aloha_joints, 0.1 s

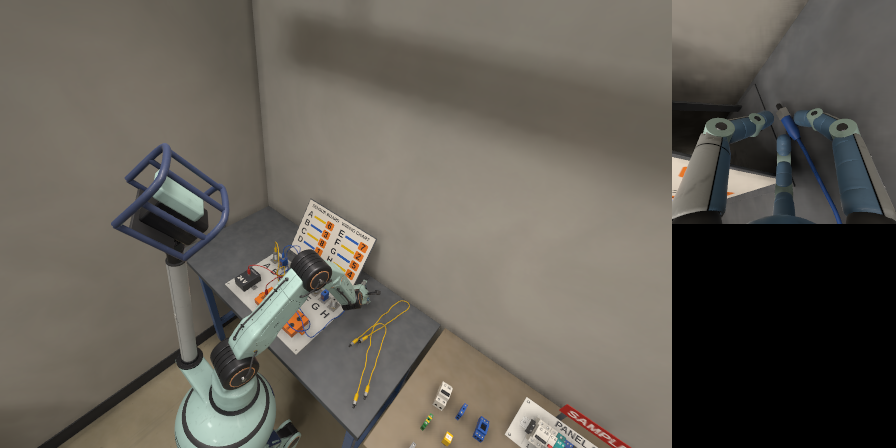R joints 11 35 110 127 29 31, 620 -33 16, 72 24 -65, -62 -19 -76, 28, tips 0 -22 146, 19 11 147, -18 11 147. Torso joints 262. Base. Camera -209 -497 1191, 60 48 -64, 67 -74 7
[0.194, 0.604, 1.911, 2.224, 0.510, 0.540, 0.19, 0.000, -0.022, 0.146, 0.019, 0.011, 0.147, -0.018, 0.011, 0.147, 0.262, 0.000, 0.000, 0.000]

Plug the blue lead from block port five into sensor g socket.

[0.191, 0.624, 1.900, 2.240, 0.515, 0.523, 0.19, 0.000, -0.022, 0.146, 0.019, 0.011, 0.147, -0.018, 0.011, 0.147, 0.262, 0.000, 0.000, 0.000]
